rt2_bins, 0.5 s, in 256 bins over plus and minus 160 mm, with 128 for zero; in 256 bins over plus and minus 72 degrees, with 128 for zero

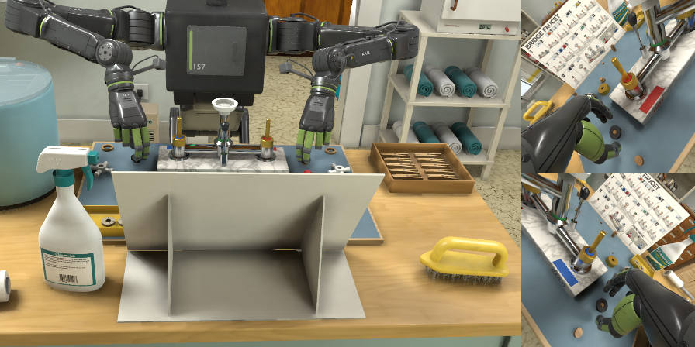R 478 -194 45, 0 1 -100, 94 34 0, 43, tips 15 18 124, 24 76 125, 6 76 125, -10 40 66, -22 40 60. L 481 206 45, 0 0 -100, -94 34 0, 44, tips 15 -18 124, 23 -76 125, 6 -77 126, -10 -40 66, -22 -39 60. Base. Camera 1774 -72 744, -86 11 -50, 9 99 7

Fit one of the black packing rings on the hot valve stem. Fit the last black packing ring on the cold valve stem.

0 128 128 119 128 128 128 139 128 128 128 128 128 128 128 128 128 128 128 128 128 128 128 128 128 118 128 128 128 138 128 128 128 128 128 128 128 128 128 128 128 128 128 128 128 128 128 128
